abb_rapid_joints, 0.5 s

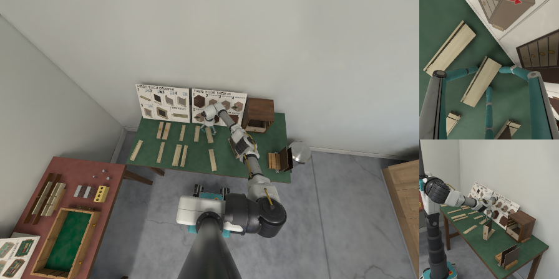R joints 59 -2 -63 38 -131 81 -74, 619 75 12, 0 0 -100, 33 -94 0, 58, tips 0 -37 200, 29 17 199, -31 18 199. Torso joints 479. Base. Camera 37 4 1180, 39 5 -92, 12 -99 0
MoveAbsJ [59.0,-2.2,-62.9,37.6,-130.7,80.7,-73.6], vmax, fine, tool0;
g_MoveTo 58.4;
Set_thumb [0.0,-37.3,199.6];
Set_index [29.2,17.5,199.5];
Set_middle [-30.5,18.2,199.3];
Set_torso [478.6];
Set_base [0.0,0.0,0.0];

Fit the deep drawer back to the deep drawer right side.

MoveAbsJ [59.0,-2.3,-63.0,37.3,-130.8,80.6,-73.6], vmax, fine, tool0;
g_MoveTo 3.3;
Set_thumb [0.0,-12.1,193.5];
Set_index [-1.2,-0.2,189.6];
Set_middle [-0.9,0.9,190.1];
Set_base [0.0,0.1,0.0];
